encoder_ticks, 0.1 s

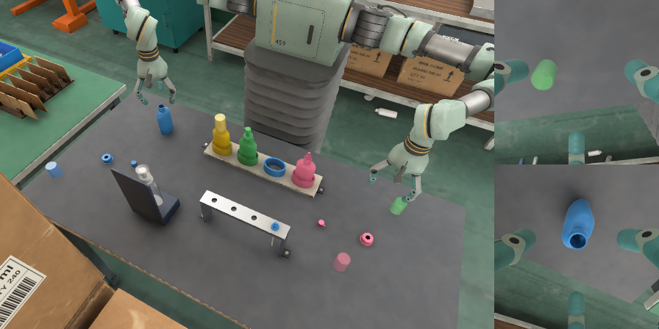R joints 111 70 -112 123 -117 101 -70, 384 -355 163, 0 0 -100, 0 -100 0, 82, tips 0 -49 146, 42 25 146, -43 24 146. L joints 108 81 -112 119 -121 101 -63, 366 424 135, 0 -1 -100, 35 -94 1, 96, tips 0 56 147, 49 -28 147, -49 -28 146. Torso joints 409. Base. Camera 1012 274 861, -56 -26 -79, -44 90 1
3312,2849,769,3451,713,3200,1253,82,0,-49,146,42,25,146,-43,24,146,3271,2966,773,3405,670,3200,1331,96,0,56,147,49,-28,147,-49,-28,146,409,0,0,2048

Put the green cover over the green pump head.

3312,2848,769,3450,713,3200,1253,83,0,-49,146,43,25,146,-43,24,146,3241,3033,756,3352,650,3161,1234,96,0,56,147,49,-28,147,-49,-28,146,409,0,0,2048
